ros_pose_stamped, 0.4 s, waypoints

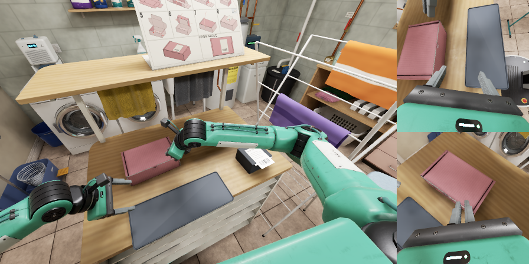R 575 -20 141, 44 42 -79, 82 -55 17, 9. L 441 143 112, 28 -59 -76, -95 -7 -29, 80. Base. Camera 135 -21 636, 71 -20 -67, -27 -96 0
right_pose: {position: {x: 0.5750, y: -0.0200, z: 0.1407}, orientation: {x: -0.821, y: -0.469, z: -0.314, w: 0.078}}
right_gripper: {position: 0.0089}
left_pose: {position: {x: 0.4410, y: 0.1427, z: 0.1118}, orientation: {x: 0.653, y: -0.672, z: 0.331, w: 0.114}}
left_gripper: {position: 0.0799}
base: {forward: 0.0000, left: 0.0000, turn_left: 0.000}

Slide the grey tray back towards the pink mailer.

right_pose: {position: {x: 0.5273, y: -0.1365, z: 0.1397}, orientation: {x: -0.740, y: -0.544, z: -0.395, w: -0.034}}
right_gripper: {position: 0.0094}
left_pose: {position: {x: 0.4082, y: 0.0393, z: 0.0869}, orientation: {x: 0.714, y: -0.641, z: 0.234, w: 0.156}}
base: {forward: 0.0001, left: -0.0002, turn_left: 0.000}
